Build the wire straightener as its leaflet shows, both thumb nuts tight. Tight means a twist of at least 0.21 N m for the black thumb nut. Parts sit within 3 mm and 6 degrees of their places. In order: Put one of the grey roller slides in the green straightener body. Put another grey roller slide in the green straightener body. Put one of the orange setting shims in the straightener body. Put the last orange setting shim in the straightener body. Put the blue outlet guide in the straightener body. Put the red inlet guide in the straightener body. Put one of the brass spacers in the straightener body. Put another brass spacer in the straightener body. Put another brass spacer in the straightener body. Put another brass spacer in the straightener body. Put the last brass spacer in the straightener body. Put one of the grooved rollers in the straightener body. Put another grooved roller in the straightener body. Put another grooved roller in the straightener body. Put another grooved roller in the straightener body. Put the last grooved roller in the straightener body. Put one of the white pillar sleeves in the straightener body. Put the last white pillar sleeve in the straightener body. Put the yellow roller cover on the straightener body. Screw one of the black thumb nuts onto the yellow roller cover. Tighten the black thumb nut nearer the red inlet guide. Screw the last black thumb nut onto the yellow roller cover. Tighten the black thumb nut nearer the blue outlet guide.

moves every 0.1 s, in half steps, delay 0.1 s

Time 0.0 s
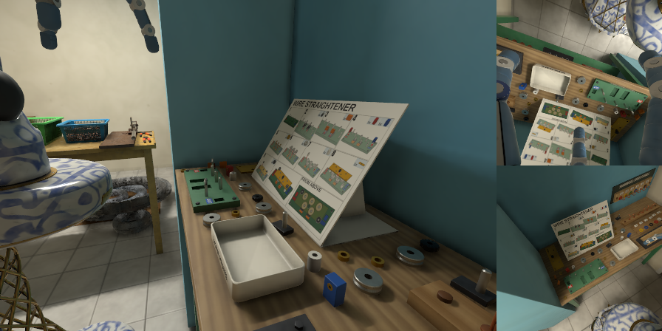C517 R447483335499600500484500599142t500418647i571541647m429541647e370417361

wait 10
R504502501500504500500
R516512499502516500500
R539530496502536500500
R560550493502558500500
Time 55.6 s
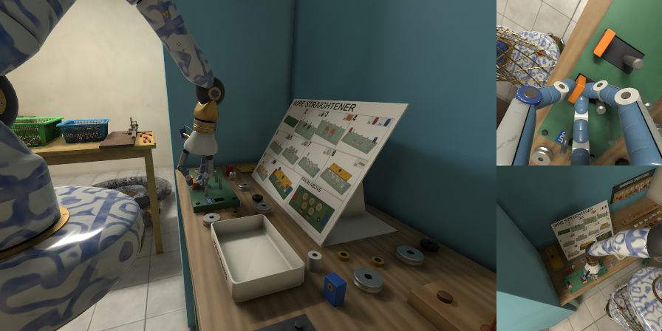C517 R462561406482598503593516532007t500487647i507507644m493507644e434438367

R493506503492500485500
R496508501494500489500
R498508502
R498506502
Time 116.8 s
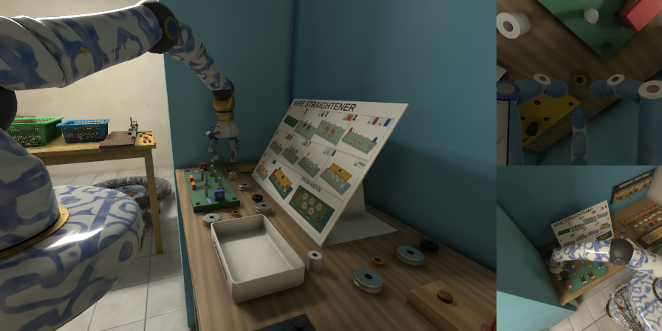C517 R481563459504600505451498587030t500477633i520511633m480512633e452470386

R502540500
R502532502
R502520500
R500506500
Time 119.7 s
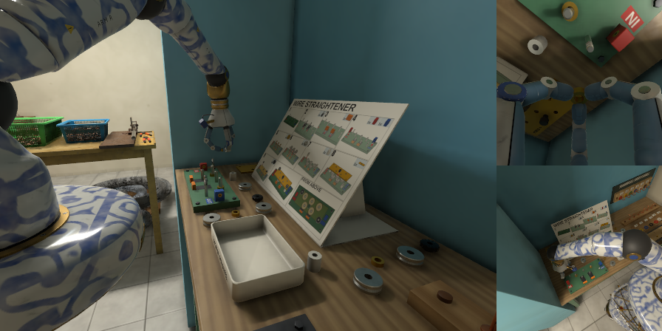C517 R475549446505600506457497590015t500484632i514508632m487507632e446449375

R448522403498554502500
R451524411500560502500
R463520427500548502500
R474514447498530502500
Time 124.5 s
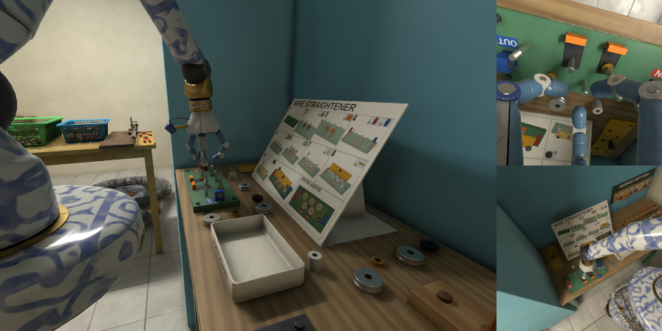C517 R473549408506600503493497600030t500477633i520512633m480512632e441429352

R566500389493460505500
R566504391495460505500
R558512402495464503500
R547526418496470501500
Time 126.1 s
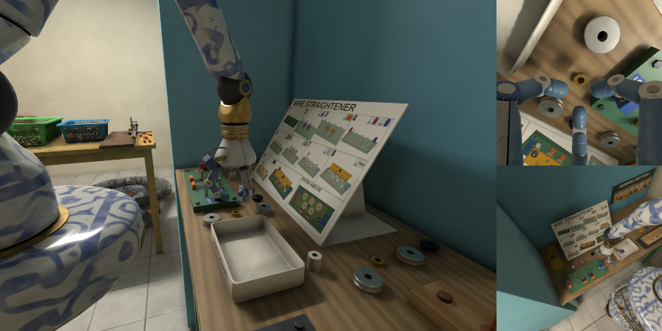C517 R492563375500600500451500587030t500477633i520512633m480512632e459434345

R500542500
R500534500
R500518500
R500506500
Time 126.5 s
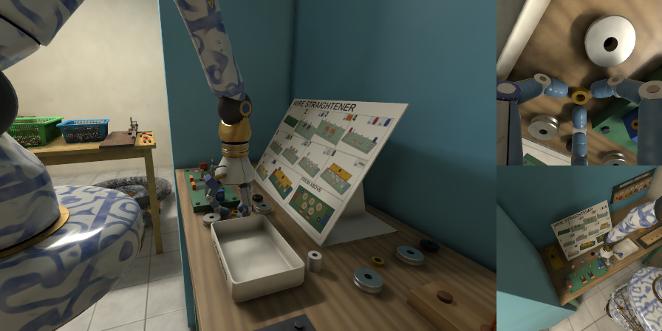C517 R492571375500600500451500587030t500477632i520512632m480512632e462438348

Rt500505501i496498501m504498501
hold
Rm504498501
Rt500503500i496498500m504497500
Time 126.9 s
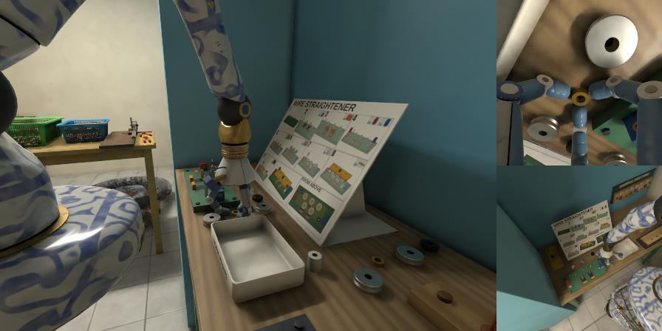C517 R492571375500600500451500587022t500482632i516510632m484510632e462438348

Rt500503500i496498500m504497500
Rm504497500
Rt500499500i500499500m501500500
Rt500501499i497498498m503498498
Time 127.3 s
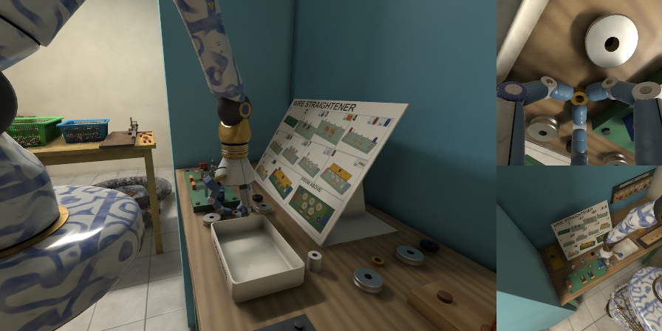C517 R492571375500600500451500587017t500484632i514508632m486508632e462438348

Rt500502498i496497497m504498497
hold
Rm504498498
Ri496498499
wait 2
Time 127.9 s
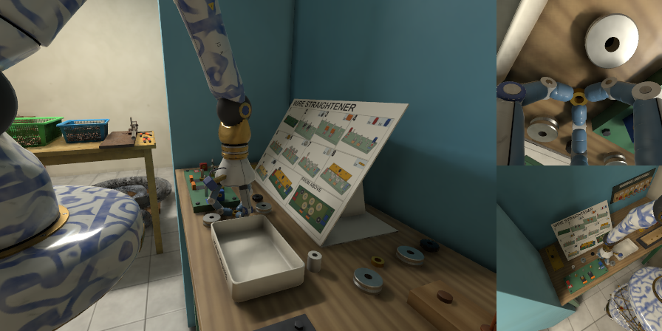C517 R492572375500600500451500587016t500484631i514508631m487507631e462438348

R500474500
R502444502
R500422502
R495416509
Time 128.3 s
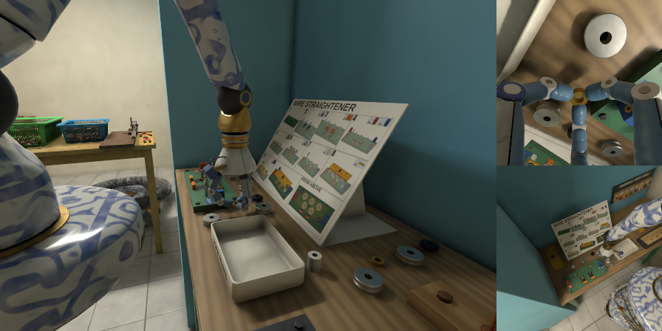C517 R492561375500600500451500587016t500484631i514508632m487507631e457432343

R481430546500494500500
R464454588500490500500
R454484610500488502500e482512550
R453508618500484502500
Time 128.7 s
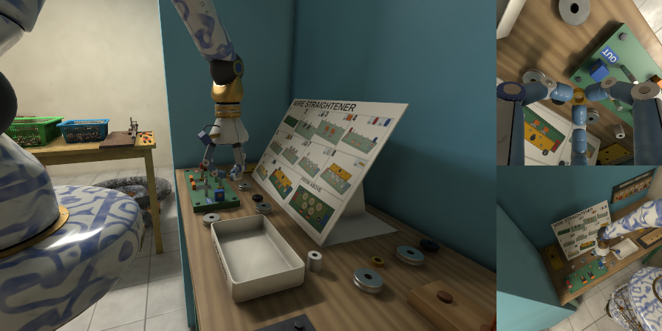C517 R486551392500600500446500584016t500484631i514508632m487507631e450430347

R453516620500484500500
R454516612502486500500
R464512588502490500500
R477508557
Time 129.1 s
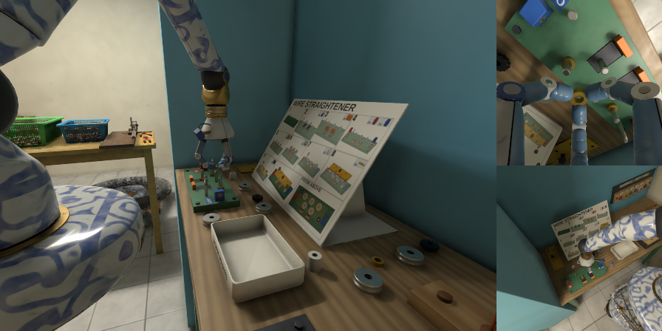C517 R476554415500600499437500578016t500484631i514508632m487507631e449437360

R489504529502498500500t500502500i496497497
hold
hold
hold
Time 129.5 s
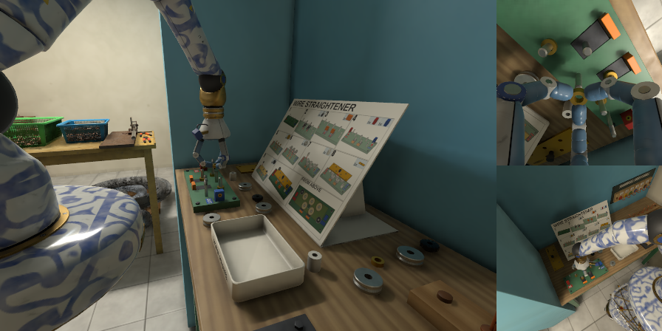C517 R475555419500600500437500577016t500483632i514507631m487507631e449439362

R500510500
R500520500
R500518500
R500510500
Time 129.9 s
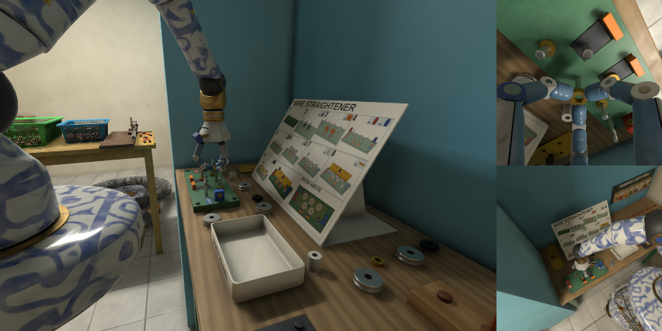C517 R475558419500600500437500577016t500483632i514507631m487507631e450440364

R500506500498500498500
R500506500
R500504500500500500500
hold
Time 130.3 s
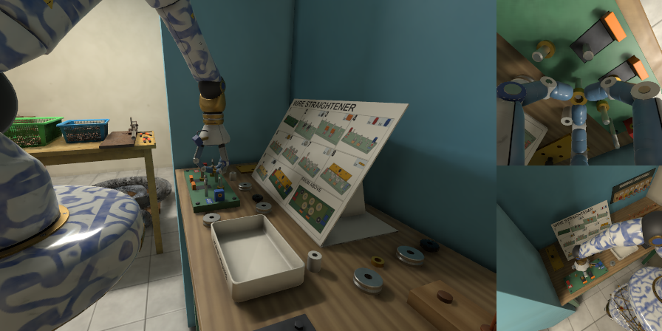C517 R475559419500600499437501577016t500483632i514507631m487507631e450441365

Rt500503498i496498498
hold
R500502500
R502512500
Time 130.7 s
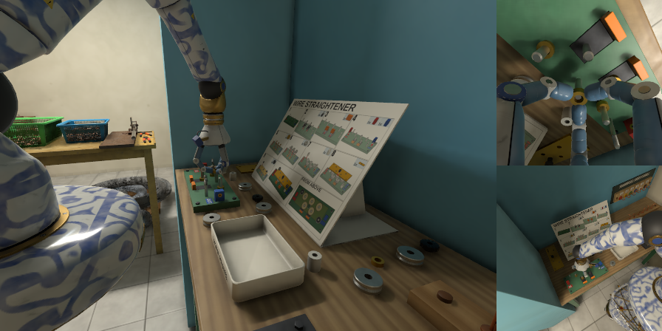C517 R475559419500600499437501577016t500484632i514507631m487507631e450441365

R502522500
R500526500
R500524500
R500520500
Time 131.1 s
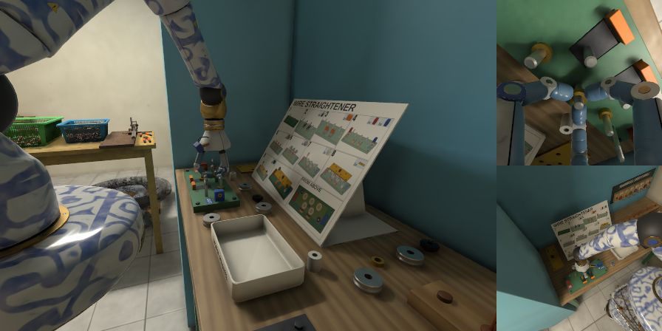C517 R475565419500600499437501577016t500484632i514507632m487507631e451444367

R500514500t500502499i497498498m502498499
R500508500t500501500i499499500m501499500
Rt500499500i501500500m500501500
Rt500499500i501501500m499501500
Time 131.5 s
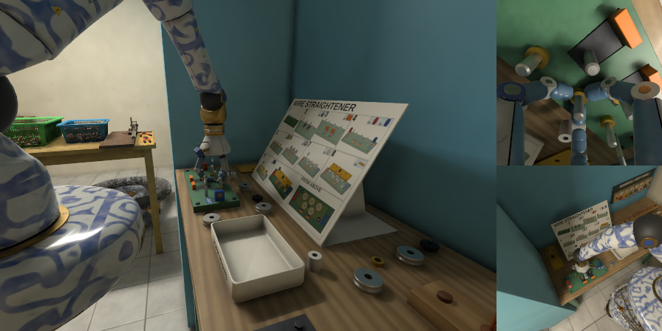C517 R475567419500600499437501577017t500483632i514508632m486507632e452445368

Rt500498499i502501499m498501499
Rt500497500i502501500m498501500
Rt500497500i502501500m498501500
Ri502502500m498502500
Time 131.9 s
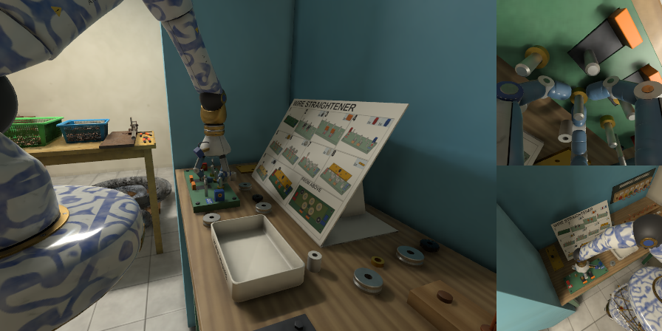C517 R475567419500600499437501577023t500480632i517509632m484509632e452445368

Ri502502501m498502501
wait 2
R500476500m499500500
R503452496t500498501i502501500m498501500
R511440481
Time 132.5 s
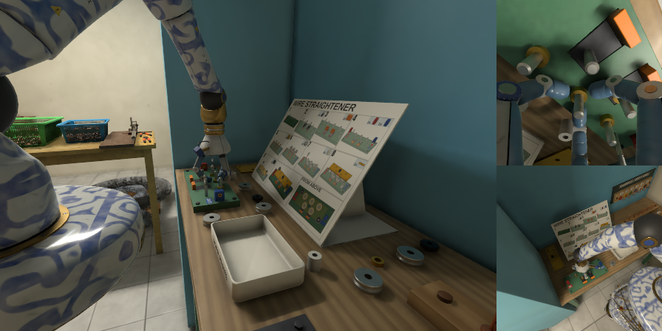C517 R475563419500600500437501577026t500479632i518511632m482510632e451442365

R522440461
R538458439500502500500
R549480421
R557494408498504500500
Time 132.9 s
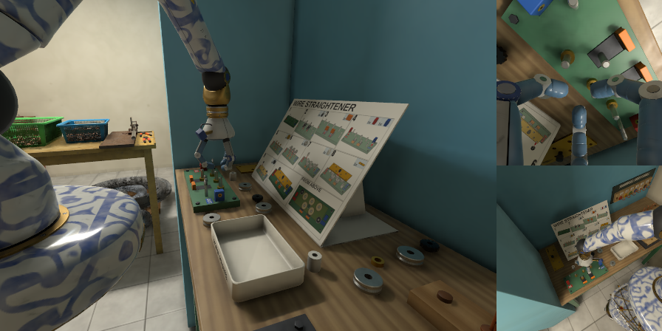C517 R481553409501600500437500578030t500477633i520511632m480511633e451435354

R560498398498508500500e513484455
R563500396500508500500e515486456
R563500396500508502500
R563500394498510500500
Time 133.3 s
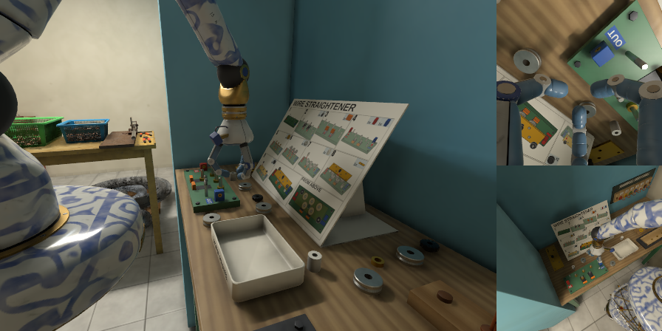C517 R495552387500600501441500581030t500477633i520511632m480511633e455431344

R561500394498512500500
R561500396498512500500
R563500396498510500500
R563500396500510500500
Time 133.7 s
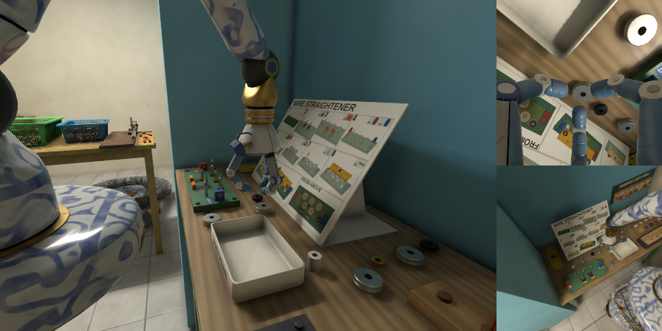C517 R508553364500600500449500586030t500477633i520511632m480511633e460431334

R563500394500512500500
R561500394498512500500
R561500396498510498500
R562498398498510498500
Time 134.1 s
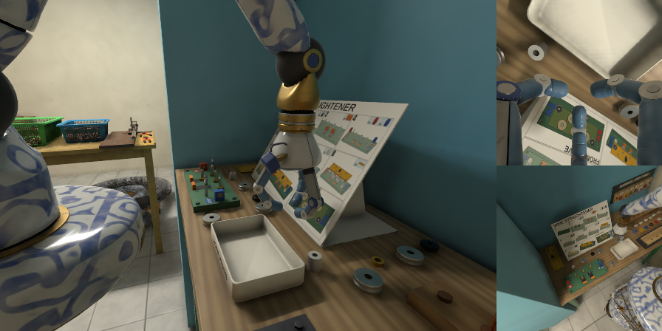C517 R522553341500600500456500590030t500477633i520511632m480511633e467433324

R567500405500510500500
R586500441500510500500e547538485
R600500483498510498500
R599502528498508498500
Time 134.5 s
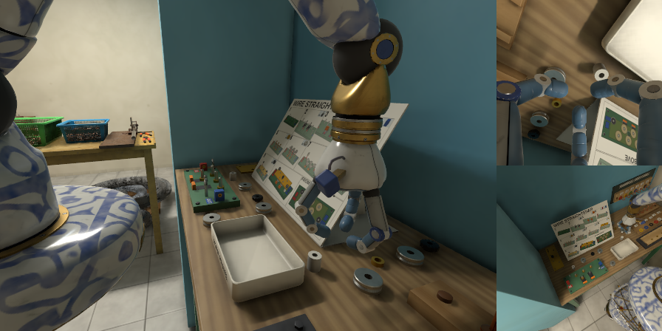C517 R540553324499600501463499593030t500477633i520511632m480511633e477441320

R585506550500506498500
R556520543500504498500
R525532524
R507522509500502498500
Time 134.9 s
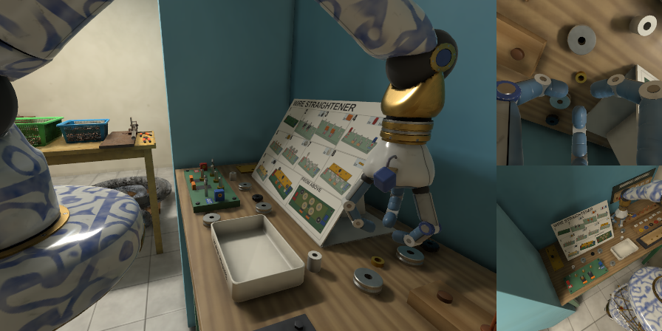C517 R555556332499600500467500594030t500477633i520511632m480511633e486452324

hold
hold
hold
R499520504
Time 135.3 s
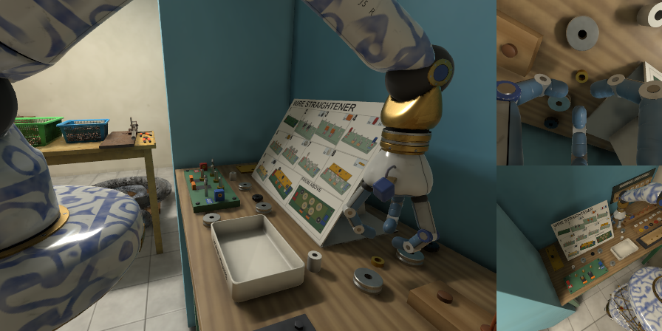C517 R556558332500600500467500595030t500477633i520511632m480511633e486453324

R499540504
R499548504
R498546502
R498542502
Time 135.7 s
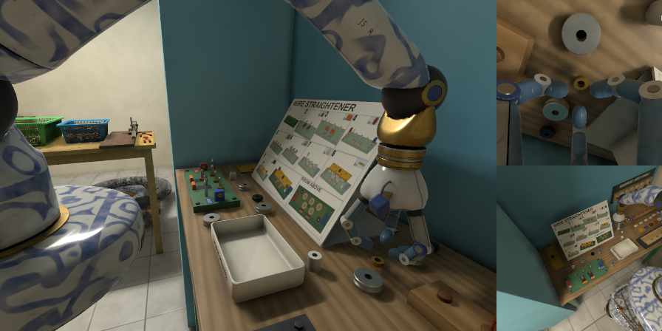C517 R555566333500600500467500595030t500477633i520511632m480511633e489457324

R500534500
R500520500
hold
Rt500505501i496498501m504498501
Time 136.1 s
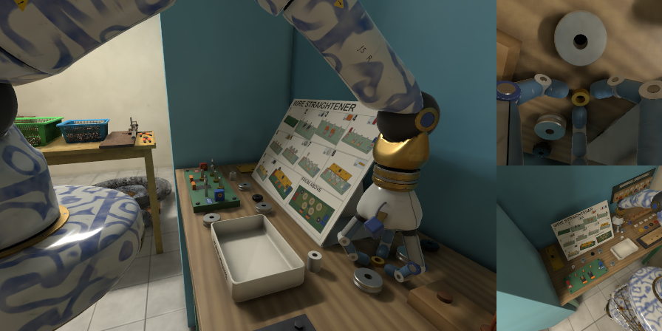C517 R555572333500600500467500595029t500478632i519511632m481511632e491460325

hold
Rt500505500m504498500
Rt500504500i496498500m504497500
Ri496498500m504497500
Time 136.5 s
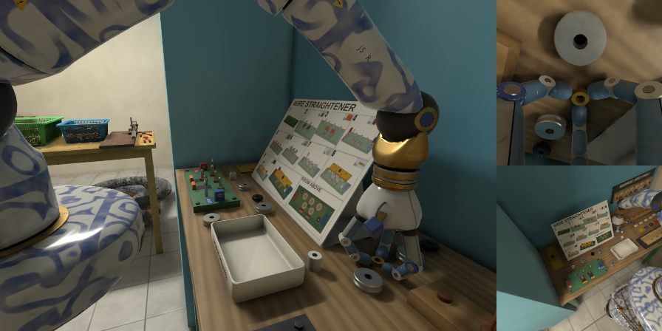C517 R555572333500600500467500594020t500483632i516509632m484509632e491460325

Rt500503500m504498500
Rt500499499i499499499m501499499
Rt500501498i496498497m504498497
Rt500502498i495497497m505497497
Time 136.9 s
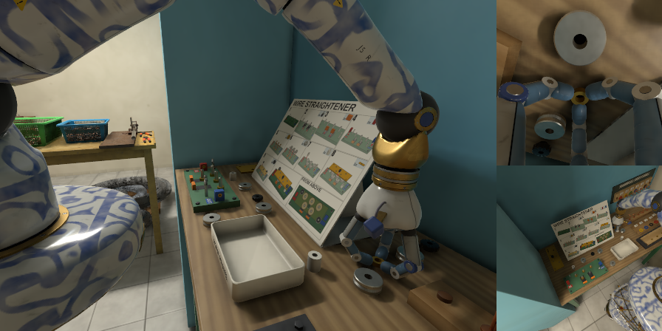C517 R555572333500600500467500594017t500484632i515508632m486508632e491460325

Rt500503499
hold
hold
R498476500500508500500
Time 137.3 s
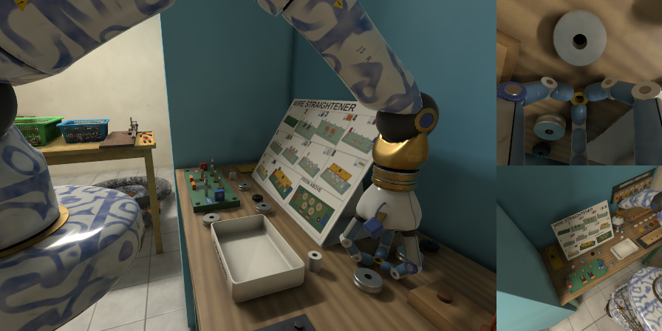C517 R555572333500600500467500594016t500484631i514508631m487507632e491460325

R492448501500520500500
R470430499500536500500
R447426500500548500500
R421430502500558500500
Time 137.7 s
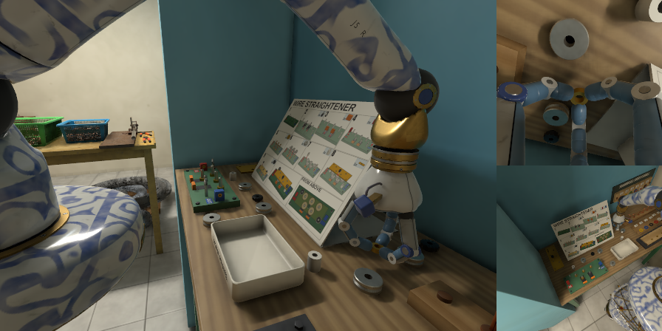C517 R551560333501600500487500599016t500484632i514508632m486507632e482448326

R401438509502564502500
R395456534502556502500
R397474561500542502500
R404490582499522504500
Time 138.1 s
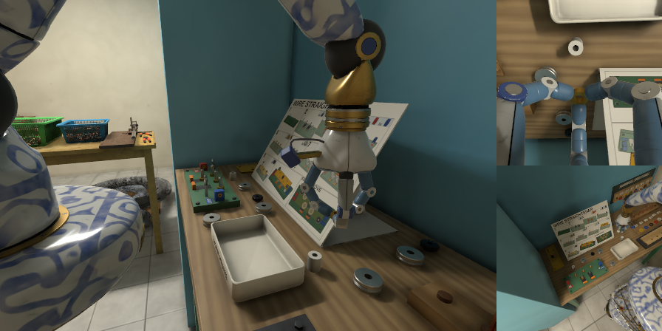C517 R530549338502600500529499596016t500484632i514508632m486507632e465433331

R412502596e449480541
R418506600e455486542
R418506600e458488536
R416506598
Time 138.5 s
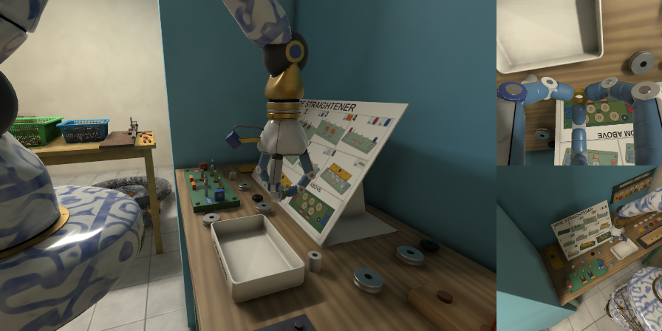C517 R511549359501600500535500594016t500484632i514508632m486507632e454429339

R416506600
R418508600502500500500
R418508599
R418506599
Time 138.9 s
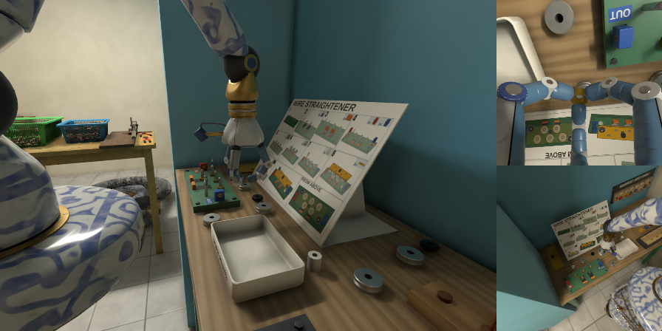C517 R492551380501600500535500594016t500484632i514508632m486507632e446429347

R418506599502500502500
R418506597
R425506590
R446514562
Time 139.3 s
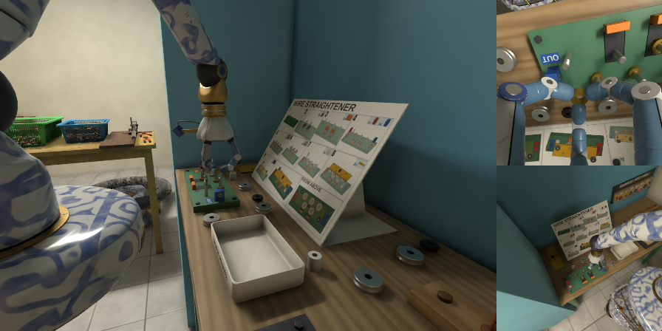C517 R474552402501600500536500593016t500484632i514508632m486507632e439431357

R470520536
R487512516
hold
Ri497497498
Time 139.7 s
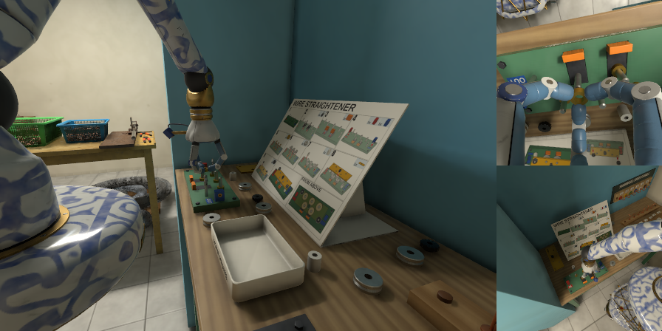C517 R468555409501600500536500593016t500484632i514508632m486507632e438433360

hold
hold
hold
R502510498
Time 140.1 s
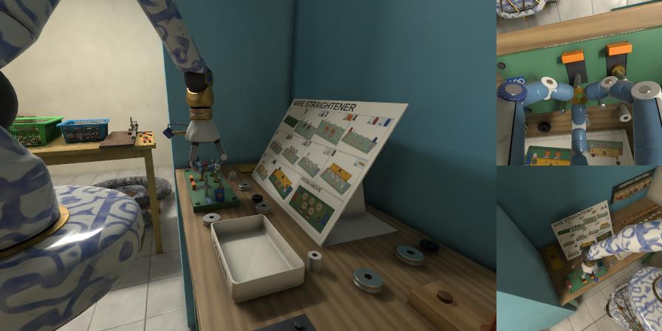C517 R468555409501600500535500593016t500484632i514507632m487507632e439433360

R505520497
R503518496
R500510498
R500506500
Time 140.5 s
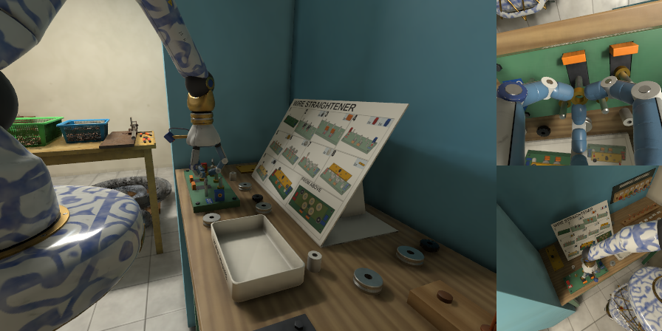C517 R469558408501600500535500594016t500484632i514507632m487507632e440435362

R500506500
R500504500
hold
hold
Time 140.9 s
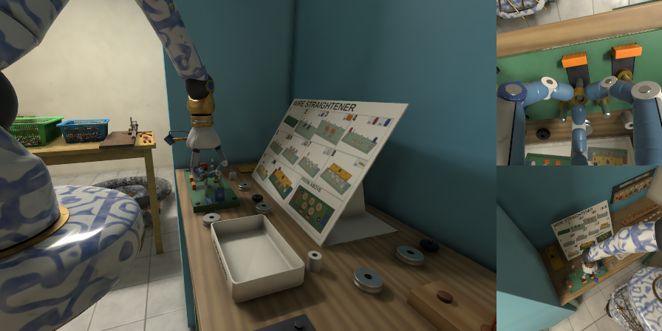C517 R469559408501600500535500594016t500484632i514507632m487507632e440435362

R500512500
R500524500e499512518
R500526500
R500524500
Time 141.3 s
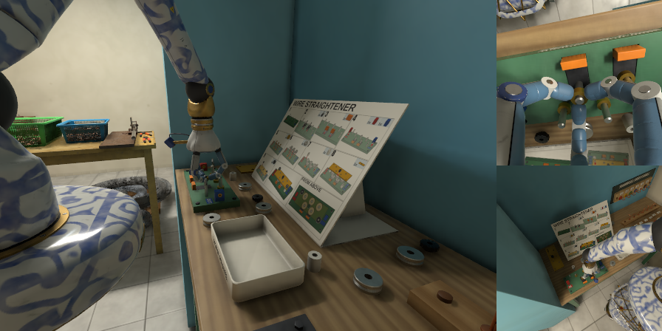C517 R469563408501600500535500594016t500484632i514507632m487507632e440437365

R500520500
R500514500i497499499m503498498
R500506500t500501499i499499499m501499499
Rt500499500i501500500m499500500
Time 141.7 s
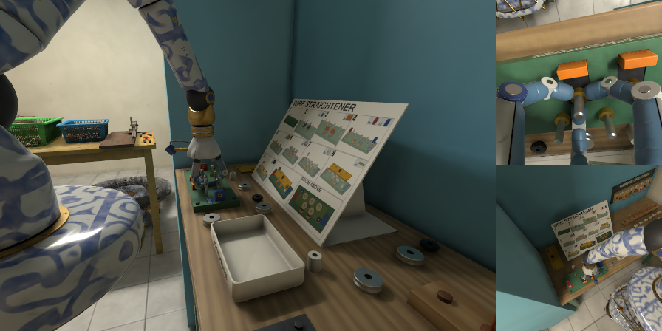C517 R469567409501600500535500594016t500484632i514507632m487507632e441439367

R500500500t500498500i501500500m499501500
Rt500498500i502501500m498501500
Rt500497500i502501500m498501500
Rt500496500i503502500m497502500
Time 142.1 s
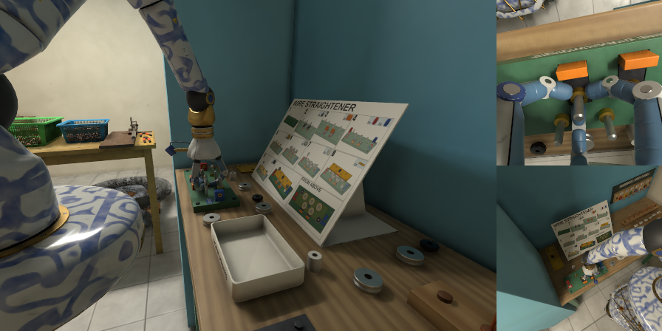C517 R469567409501600500535500594020t500482632i516508632m485508632e441439367

Rt500497500
hold
hold
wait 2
R500478500
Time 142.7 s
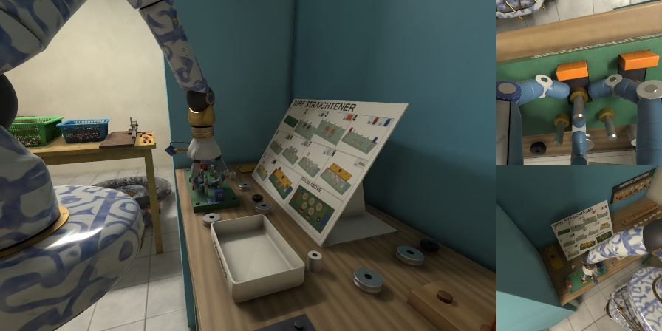C517 R469567409501600500535500594026t500479632i518509632m482510632e441439367

R504454499t500498500i502501500m498502500
R514438490t500495500i504503500m495503500
R527434480
R548440465i503503500
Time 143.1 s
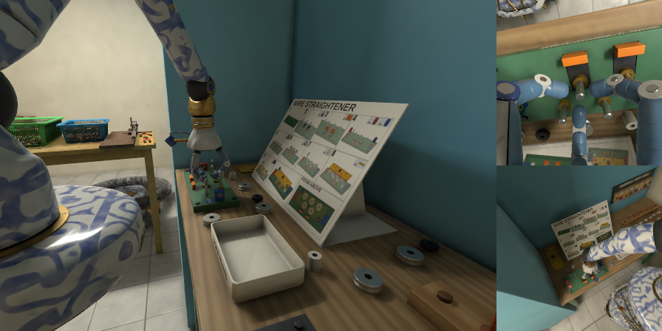C517 R470558408501600500535499594030t500477632i520510632m480511632e440435362

R568452452
R578464443
R578472443
R560480455
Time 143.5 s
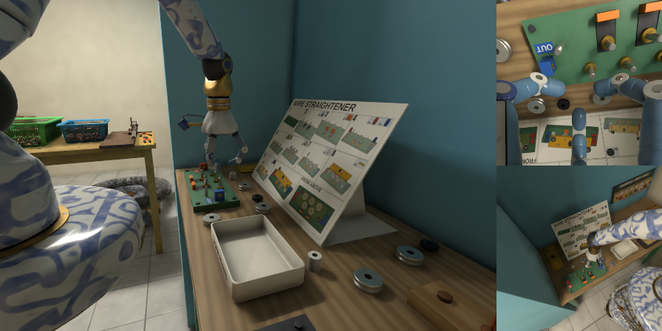C517 R486547397500600501535499594037t500474632i523513632m477513632e444430351

R541486472498500500500
R520492487
hold
hold
